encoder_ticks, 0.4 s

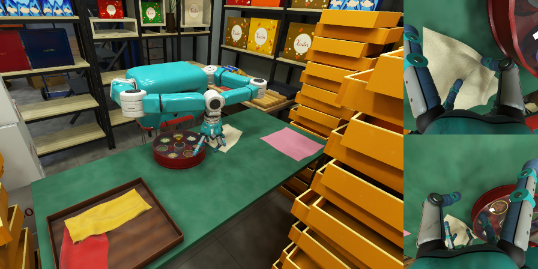R joints 100 35 -76 80 -81 91 54, 511 -70 120, 0 0 -100, -98 -21 0, 50, tips 0 -31 123, 95 0 109, 0 32 123, -96 0 108. L joints 86 39 -74 118 -93 88 4, 358 79 33, 0 1 -100, -4 -100 -1, 51, tips 0 33 123, 95 0 109, 0 -32 123, -90 0 114. Torso joints 316. Base. Camera 1097 -560 648, -68 52 -52, 59 81 4
3189,2441,1185,2954,1132,3082,2658,50,0,-31,123,95,0,109,0,32,123,-96,0,108,3032,2495,1206,3394,995,3052,2096,51,0,33,123,95,0,109,0,-32,123,-90,0,114,316,0,0,2048

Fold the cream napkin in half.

3189,2441,1185,2954,1131,3082,2658,50,0,-32,123,97,0,109,0,32,123,-96,0,108,3044,2548,1235,3436,1033,3071,2241,50,0,32,123,96,0,109,0,-31,123,-94,0,110,316,0,0,2048
